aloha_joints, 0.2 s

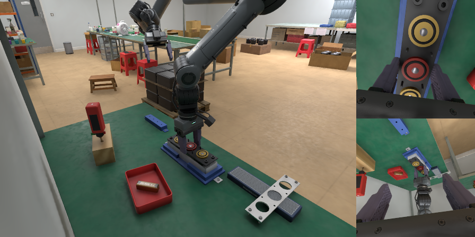R joints 24 27 -51 125 -71 -39 64, 304 54 312, 11 64 -76, -98 18 0, 94. L joints 53 57 -102 83 -48 -14 33, 356 412 66, -5 2 -100, 98 17 -5, 57. Torso joints 642. Base. Camera 685 951 515, -41 -78 -47, -88 47 -2
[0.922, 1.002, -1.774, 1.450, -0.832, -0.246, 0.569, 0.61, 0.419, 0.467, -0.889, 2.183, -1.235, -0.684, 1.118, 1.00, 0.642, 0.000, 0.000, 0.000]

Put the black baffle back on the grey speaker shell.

[0.926, 0.985, -1.774, 1.432, -0.855, -0.242, 0.574, 0.50, 0.419, 0.467, -0.889, 2.183, -1.234, -0.684, 1.118, 1.00, 0.642, 0.000, 0.000, 0.000]
